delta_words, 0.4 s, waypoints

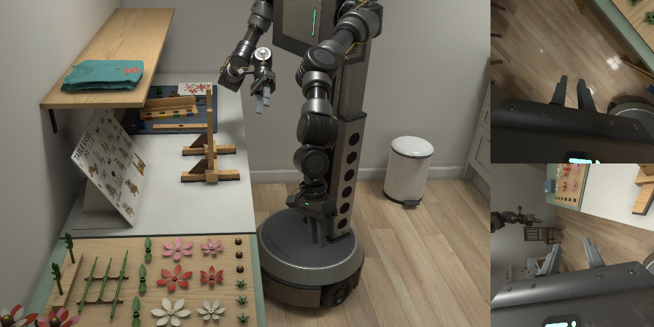R 66 673 1537, -2 54 -84, -43 75 50, 42. L 192 779 937, 13 95 -29, -53 32 79, 20. Base. Camera 1734, 0 51 86, 100 -1 0

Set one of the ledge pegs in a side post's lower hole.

R left 77 down 83 away 120 tipaway 8 cw 6 tipleft 4 close 17 L up 1 B500500500
